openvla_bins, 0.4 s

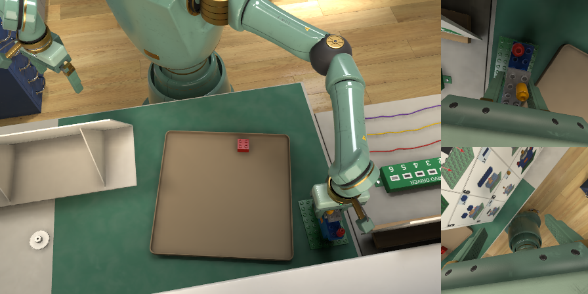R -396 -170 973, 3 48 88, -86 -44 27, 110. L 256 151 930, 2 50 87, -99 14 -6, 40. Base. Camera 978, -2 -48 -88

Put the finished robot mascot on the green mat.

128 128 128 128 128 128 255 128 121 116 128 128 128 93 128 128 128
